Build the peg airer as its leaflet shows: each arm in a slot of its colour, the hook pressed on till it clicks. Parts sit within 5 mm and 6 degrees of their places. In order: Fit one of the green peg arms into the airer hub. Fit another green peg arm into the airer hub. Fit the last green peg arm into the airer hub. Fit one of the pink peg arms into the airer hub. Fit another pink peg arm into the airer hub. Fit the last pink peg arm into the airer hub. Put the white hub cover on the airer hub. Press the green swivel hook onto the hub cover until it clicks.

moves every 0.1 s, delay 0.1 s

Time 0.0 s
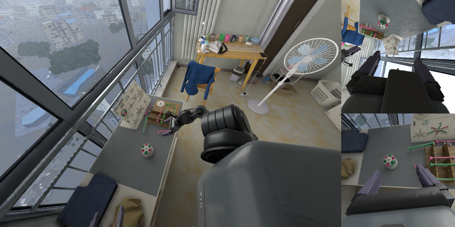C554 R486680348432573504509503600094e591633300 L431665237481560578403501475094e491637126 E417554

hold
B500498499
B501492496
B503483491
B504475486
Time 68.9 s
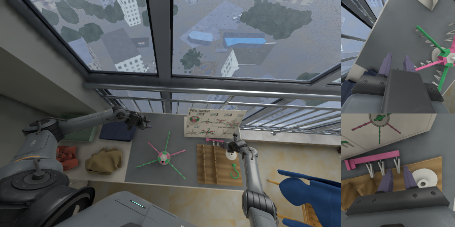C567 R615743279497599511599504486030e589636208 L465707314536592512531500405035e379609274 E522567

R501507499e501496509
R500504499e500498505
Re500500501
hold
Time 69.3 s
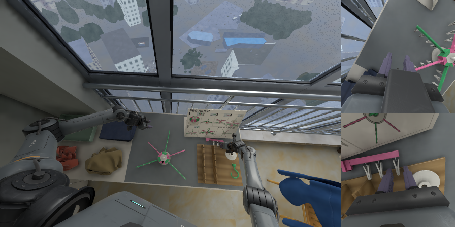C567 R615747278497599511599504486030e589634212 L465707314536592512531500405035e379610274 E522567

hold
R500500500499500500470
hold
hold
hold
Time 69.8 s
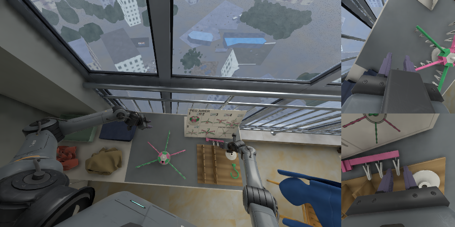C567 R615747279497599511599504486024e589634213 L465707314536592512531500405035e379610274 E522567

hold
hold
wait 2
R500496500 L505498496497500500500
R500492500 L512496492494499499500
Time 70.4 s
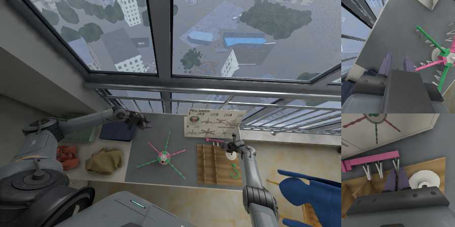C567 R615747278497599511599504486010e589634213 L465707314536592512531500405035e379609274 E522567

R502486500 L519493489491499498500
R502479501 L524490486488499498500
R503472501 L528488484485498497500
R502467501 L531488481484498497500
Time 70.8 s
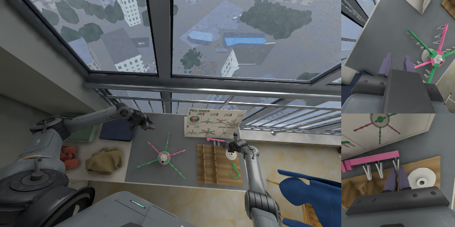C567 R615742279498599511599504486010e591635207 L471705310538592503532490406035e384612277 E522567

R502464500 L531487480484498496500
R501462500501500500500 L531486481484498495500
R496464499503498500500e500504482 L531486481484498495500
R490469497505495500500e497506479 L532486481484497494500
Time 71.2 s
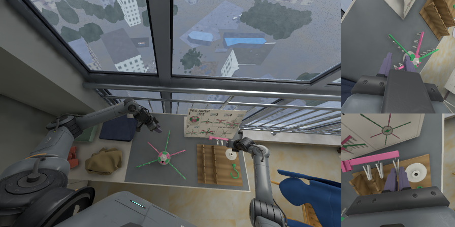C567 R616724279498599512599503486010e594635200 L486698301544587480534463414035e393617281 E522567

R483475494507492499500e497506471 L531486481484497494500
R477478492510490499500e496506463 L531486482485497493500
R472480491512489500500 L532485482485497492500
R469482490513488500500 L531486481485497492500
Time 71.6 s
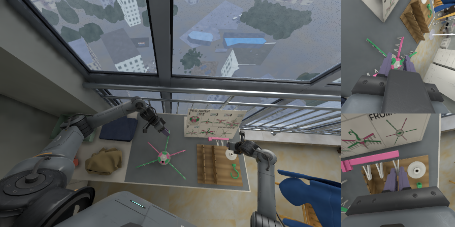C567 R609712277498597522600503497010e593638187 L500692293554576463533441427035e402621282 E522567

R469483490514488500500 L532485482485496492500
R468484490514488501500 L532485483485496492500
R468487490514488502500e491497462 L531486483486496491500
R469490490513488503500e489496465 L530488484488496491500
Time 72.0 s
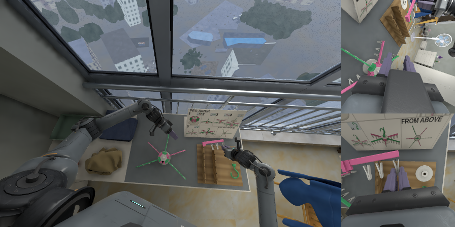C567 R595704272492591541599501516010e591637168 L514685285564558450528422445035e410626281 E522567

R468492489513488503500e489495468 L528493483491497493500
R468493489513488503500e489494470 L528498483493498495500
R470494489513489504500 L526505483496498497500
R473494491512490504500 L523510483
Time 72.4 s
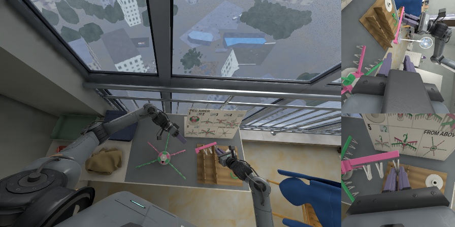C567 R583701268482582554595500532010e586635154 L525682279572544446522412457035e417632277 E522567

R479496493509492504500 L521512484
R485497495506495503500 L519511486
R493498497 L515508490
L510505493
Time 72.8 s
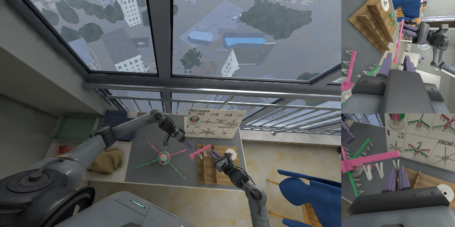C567 R572698264469571563589499545010e584633147 L537687271573542446521411459035e424635274 E522567

L505503497500500500500
L502501499
hold
hold
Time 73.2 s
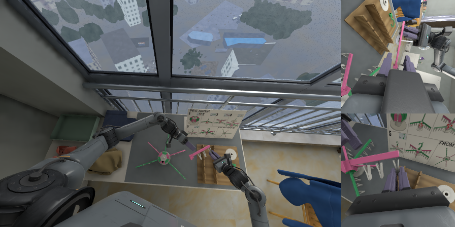C567 R571698263469571563589500545010e584633147 L540688269573542446521411460035e426636274 E522567

L504502497
L508505494
L512507492500501499500
L513507491
L513506491
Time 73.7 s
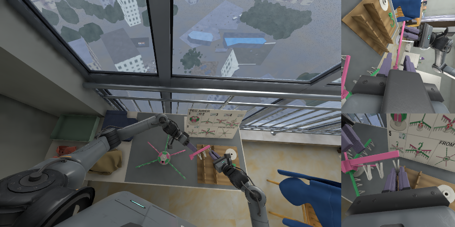C567 R571698263469571563589500545010e584633147 L542690267573542446521411459035e429637273 E522567

L511506491
L509506493
L507504495
hold
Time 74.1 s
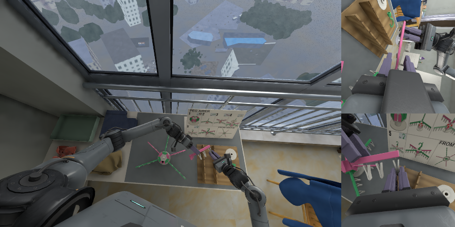C567 R571698263469571563589500545010e584633147 L548693263573541445520411459035e434638271 E522567

hold
hold
L500500500500500500465
hold
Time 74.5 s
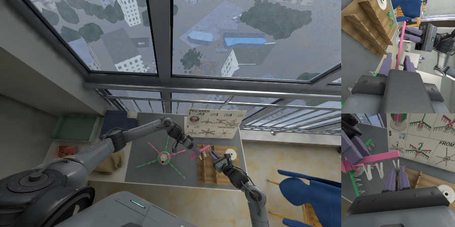C567 R571698263469571563589500545010e584633147 L549693262573541445520411459035e435638271 E522567

hold
hold
hold
hold
hold
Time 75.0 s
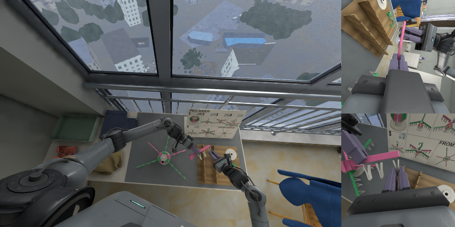C567 R571698263469571563589500545010e584633147 L549693262573541445520411459005e435638271 E522567

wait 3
R500500500500499500540
R500500500500499500540
R500500500500500500540
R500500500500500500535
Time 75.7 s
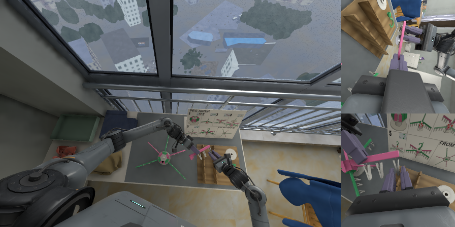C567 R571698263468571563589499546017e584633147 L549693262573541446520411459005e435638271 E522567

hold
hold
hold
hold
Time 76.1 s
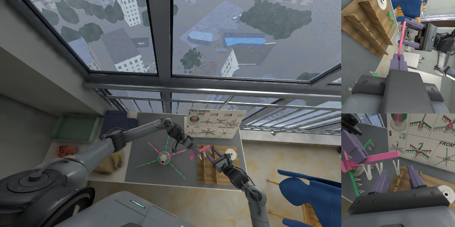C567 R571698263468571563589499546052e584633147 L549693262573541445520411459005e435638271 E522567

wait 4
R501498498
R503493494
R506488489
R508483484500501500500e504489484
R512483484499503500500e502489483
